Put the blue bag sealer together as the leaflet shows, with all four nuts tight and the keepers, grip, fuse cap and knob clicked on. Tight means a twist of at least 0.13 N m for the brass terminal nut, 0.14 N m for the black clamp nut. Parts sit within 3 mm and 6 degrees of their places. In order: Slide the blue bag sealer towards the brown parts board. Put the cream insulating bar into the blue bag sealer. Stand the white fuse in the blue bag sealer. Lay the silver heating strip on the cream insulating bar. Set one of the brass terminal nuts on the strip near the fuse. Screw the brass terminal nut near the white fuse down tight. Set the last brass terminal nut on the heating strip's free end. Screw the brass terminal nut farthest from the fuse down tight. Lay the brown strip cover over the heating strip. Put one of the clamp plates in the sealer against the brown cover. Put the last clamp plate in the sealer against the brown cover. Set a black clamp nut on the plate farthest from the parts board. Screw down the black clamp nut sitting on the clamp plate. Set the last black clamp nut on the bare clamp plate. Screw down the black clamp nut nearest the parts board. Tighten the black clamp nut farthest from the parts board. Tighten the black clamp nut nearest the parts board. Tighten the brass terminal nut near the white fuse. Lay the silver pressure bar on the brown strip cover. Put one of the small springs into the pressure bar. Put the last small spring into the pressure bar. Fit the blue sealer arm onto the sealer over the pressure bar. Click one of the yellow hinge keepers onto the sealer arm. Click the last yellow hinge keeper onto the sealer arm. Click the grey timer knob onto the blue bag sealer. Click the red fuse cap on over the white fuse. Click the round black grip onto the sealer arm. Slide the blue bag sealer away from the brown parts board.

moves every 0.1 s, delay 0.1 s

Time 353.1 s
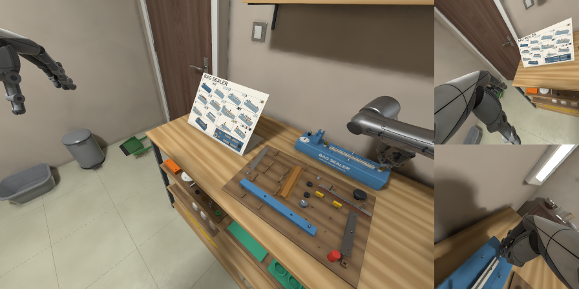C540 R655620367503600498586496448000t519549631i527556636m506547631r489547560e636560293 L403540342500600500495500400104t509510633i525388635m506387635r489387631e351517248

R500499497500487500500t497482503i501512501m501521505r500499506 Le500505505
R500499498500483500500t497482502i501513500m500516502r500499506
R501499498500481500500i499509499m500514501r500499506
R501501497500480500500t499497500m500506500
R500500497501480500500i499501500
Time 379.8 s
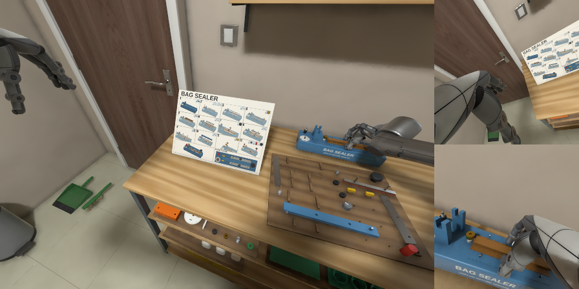C540 R645627407480595524545487588015t516529622i519573624m507547572r489544565e640556287 L403540342500600500495500400104t509510633i525388635m506387635r489387631e351517248

Ri499498500m500500506r500500505
Rm500500505
hold
R500498499m500500501
R499491499
R499483499
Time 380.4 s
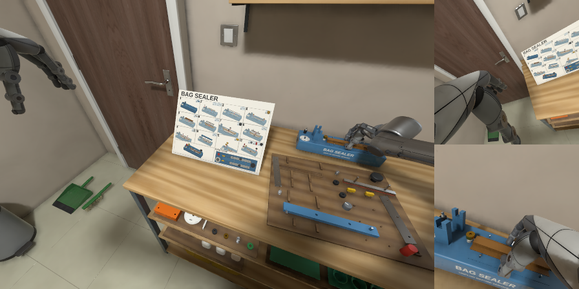C540 R645626407480595524545487588014t516529622i518572624m507547580r489544571e640556287 L403540342500600500495500400104t509510633i525388635m506387635r489387631e351517248

R499479499
R500481498
R500487498
hold
hold
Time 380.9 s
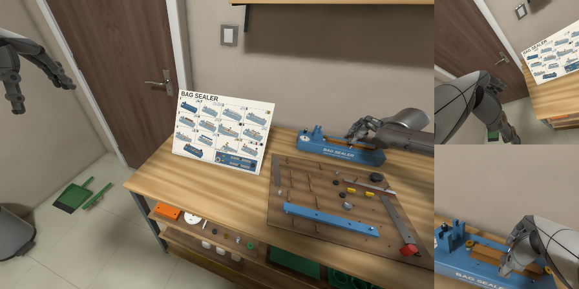C540 R645618407480595524545487588014t516529622i518572624m507547580r489544571e641552286 L403540342500600500495500400104t509510633i525388635m506387635r489387631e351517248

hold
B497500495
B489501481
B479503463
B473504452
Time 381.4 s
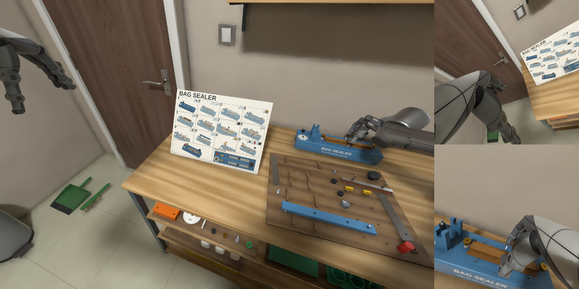C541 R645619406480595523545488589014t516529622i518572624m507547580r489544571e641552284 L403541341500600499495499400104t509510633i525388635m506387635r489387631e351517246

B472504452
B479503464
B490501482
R497502505499500500500
hold
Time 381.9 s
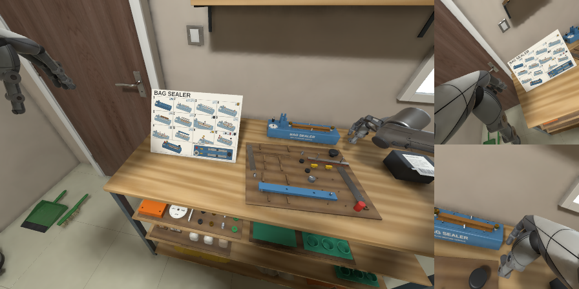C540 R645618408480595524545487588014t516529622i518572624m507547580r489544571e640552288 L403540342500600500495500400104t509510633i525388635m506387635r489387631e350517250

hold
hold
hold
hold
hold
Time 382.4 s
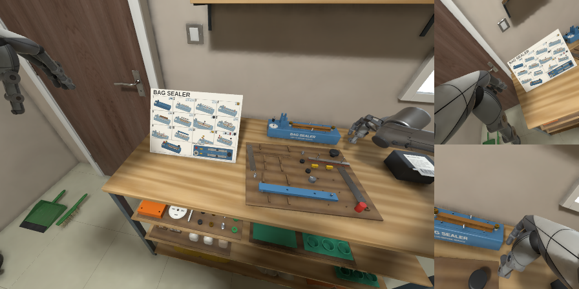C540 R645618407480595524545488588014t516529622i518572624m507547580r489544571e641552286 L403540341500600500495500400104t509510633i525388635m506387635r489387631e351517248

hold
hold
hold
R497499490500505500500t500497500i500503500
R494501482501511500500
